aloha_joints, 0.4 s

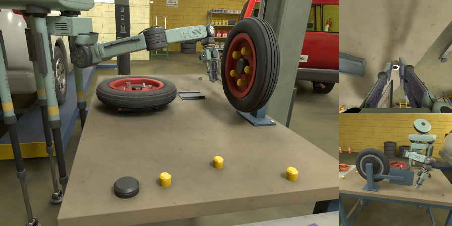R joints 13 105 -92 69 -95 99 -74, 854 171 67, 22 -27 -94, 78 62 1, 16. Torso joints 618. Base. Camera 781 -1169 357, -11 93 -35, 99 13 3
[0.226, 1.835, -1.612, 1.211, -1.652, 1.724, -1.291, 0.14, 0.618, 0.000, 0.000, 0.000]

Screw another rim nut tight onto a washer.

[0.262, 1.939, -1.499, 1.274, -1.572, 1.859, -1.266, 0.09, 0.619, 0.000, 0.000, 0.000]
